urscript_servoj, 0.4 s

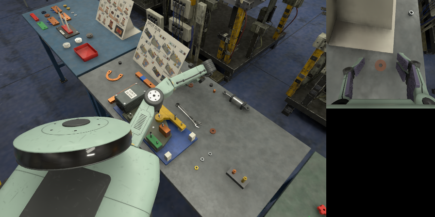R joints 0 101 100 43 -73 -91 77, 956 -157 38, 35 38 -86, 86 -50 13, 81. Torso joints 613. Base. Camera -41 -262 1005, 59 17 -79, 28 -96 0
servoj([-0.0017, 1.7574, 1.7417, 0.7508, -1.2817, -1.5862, 1.3399])
rq_move(82)
set_torso([0.613])
set_base([0.000, 0.000, 0.0000])

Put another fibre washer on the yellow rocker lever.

servoj([0.0029, 1.7420, 1.7431, 0.7469, -1.2721, -1.5767, 1.3336])
rq_move(153)
